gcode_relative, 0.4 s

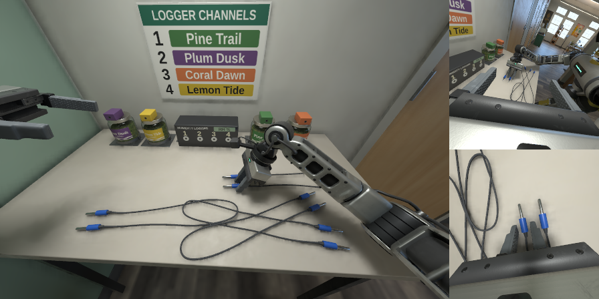R 436 -23 835, -5 42 -91, 99 13 0, 26. L 343 284 1114, 20 -96 -19, -97 -22 11, 110. Base. Camera 125 5 1229, 78 5 -63, 6 -100 0

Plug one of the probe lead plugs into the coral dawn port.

T1 G91 G1 X1.7 Y-3.9 Z17.7 A-0.1 B-0.2 C-1.3 S0.0
